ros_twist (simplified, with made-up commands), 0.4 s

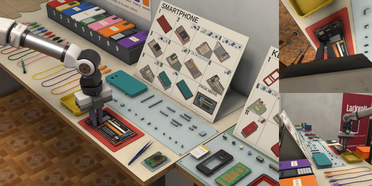R 665 -52 25, 3 -1 -100, 89 -45 3, 10. Camera -232 -897 949, 67 49 -56, 57 -82 -5

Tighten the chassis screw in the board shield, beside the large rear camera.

twist: {linear: {x: 0.014, y: 0.001, z: -0.007}, angular: {x: -0.02, y: 0.03, z: 1.95}}
gripper: {position: 0.013}
